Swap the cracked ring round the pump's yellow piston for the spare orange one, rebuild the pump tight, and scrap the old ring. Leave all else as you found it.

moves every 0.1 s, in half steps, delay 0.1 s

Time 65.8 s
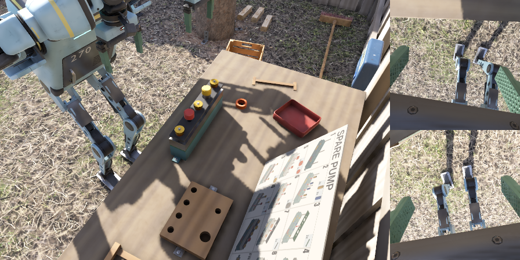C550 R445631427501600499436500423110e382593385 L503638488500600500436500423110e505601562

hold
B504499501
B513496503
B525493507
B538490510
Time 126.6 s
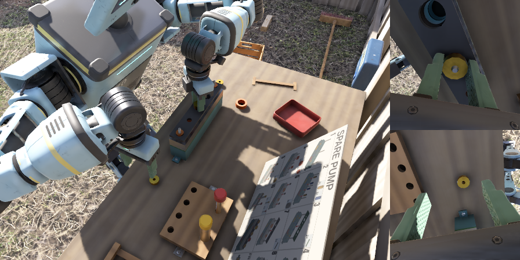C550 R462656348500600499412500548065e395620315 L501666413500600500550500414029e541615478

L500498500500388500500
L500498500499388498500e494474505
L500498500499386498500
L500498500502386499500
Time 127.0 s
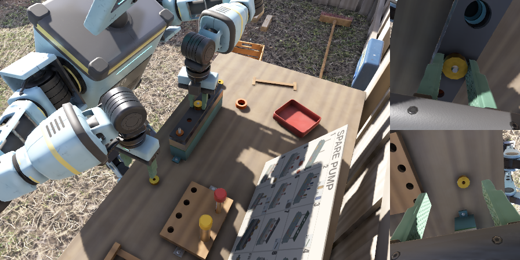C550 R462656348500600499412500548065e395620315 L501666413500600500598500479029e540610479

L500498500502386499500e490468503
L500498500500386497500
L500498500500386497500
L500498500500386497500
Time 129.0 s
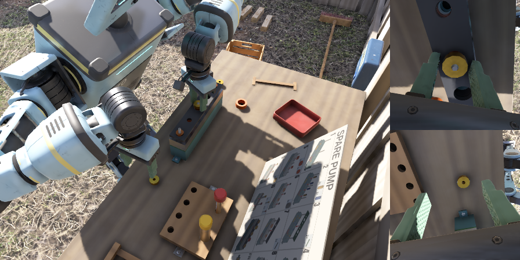C550 R462656348500600499412500548065e395620315 L501666413500600500442500581038e533593480

L500500500501608502500
L500500500501614502500
L500502500500614500500
L500502500500614500500e512524499
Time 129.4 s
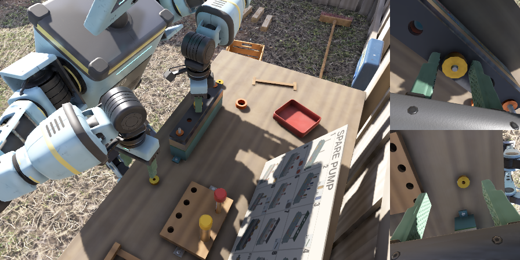C550 R462656348500600499412500548065e395620315 L501666413500600500510500600038e536599480

L500500500500614500500
L500500500500612500500
L500500500500612500500
L500500500501614502500e509524498
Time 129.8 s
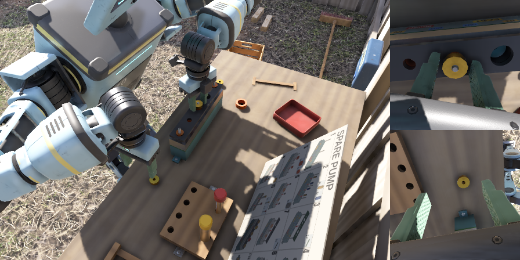C550 R462656348500600499412500548065e395620315 L501666413501600500580499560038e538605479

L500500500501614502500
L500500500500614500500
L500500500500614500500e506520498
L500500500500614500500
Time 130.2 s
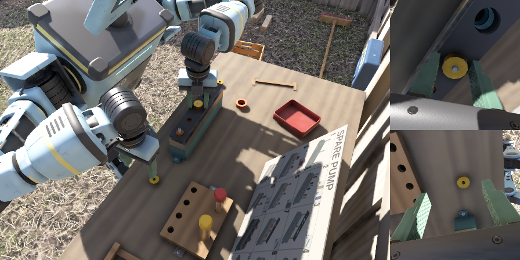C550 R462656348500600499412500548065e395620315 L501666413500600500598500480038e540611478

L499500498501614502500
L500502500501614502500
L500502500500612500500e503516498
L500500500500612500500
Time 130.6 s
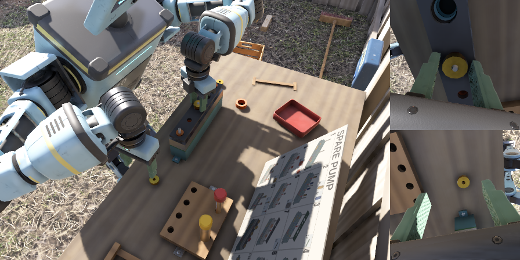C550 R462656348500600499412500548065e395620315 L501666413500600500551500414038e541616477

L500500500500614500500
L500500500501614502500
L500500500501614502500e502516496
L500500500500614500500
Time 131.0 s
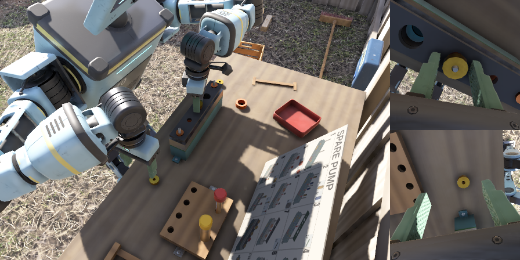C550 R462656348500600499412500548065e395620315 L501666413500600500470500405038e542620477

L500500500500614500500
L500500500500614500500
L502500499500612500500e500510497
L500502500500608500500
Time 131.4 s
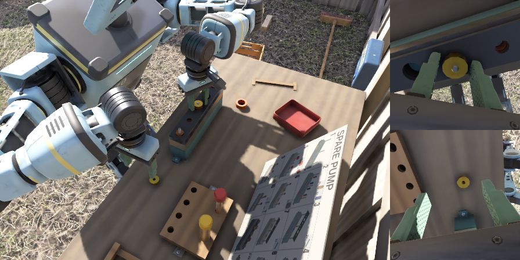C550 R462656348500600499412500548065e395620315 L501666413500600500409500459038e542624476

L500500500500572500500
hold
L500500500500504500500
hold
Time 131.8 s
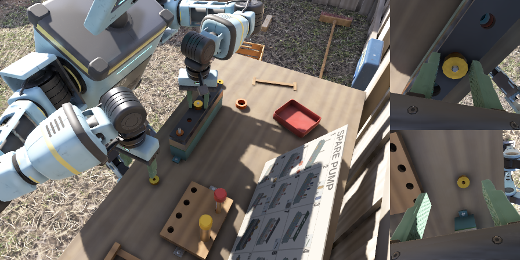C550 R462656348500600499412500548065e395620315 L501666413500600500400500510038e542625476

L500500500500500500462
hold
hold
hold
